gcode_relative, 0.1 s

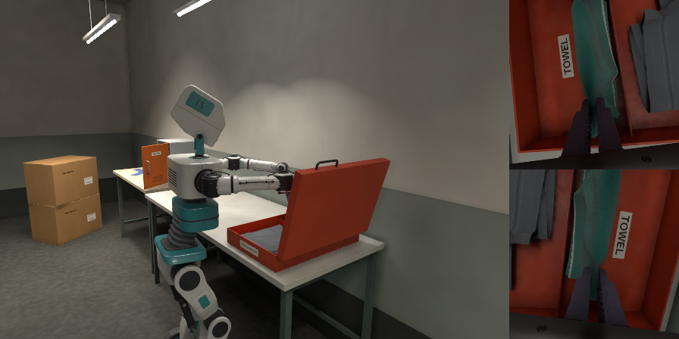R 657 -225 923, 14 7 -99, 98 16 15, 11. L 626 -33 923, 18 -26 -95, -98 -16 -15, 9. Base. Camera -419 -1531 1512, 45 87 -19, 89 -46 1

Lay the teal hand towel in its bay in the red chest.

T1 G91 G1 X7.1 Y0.9 Z-4.1 A0.2 B-1.1 C-0.1 S6.1
T2 G91 G1 X6.7 Y1.0 Z-4.7 A0.2 B-1.1 C-0.1 S6.5
